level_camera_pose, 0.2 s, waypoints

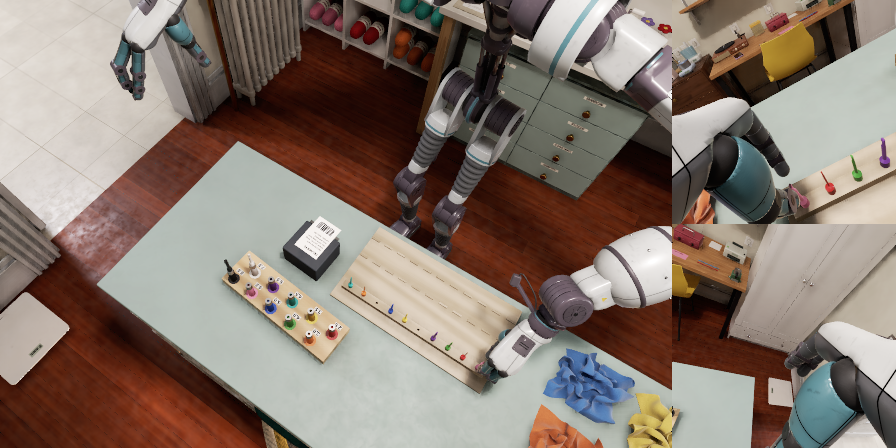R -312 656 691, 1 100 0, -83 1 -56, 119, tips 21 -13 152, 30 130 154, 6 130 155. L 376 1141 259, -13 99 2, 57 6 82, 8, tips 22 -38 153, 23 -78 155, 8 -54 93. Base. Camera 1242, 1 87 49, 100 -1 0
R422664423501600500417501444119t500500500i500500500m500500500 L594785315487599502557506582008t500500500i500500500m500500500 B500500500

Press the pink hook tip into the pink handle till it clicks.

L594792315487599502556506582008i500501499
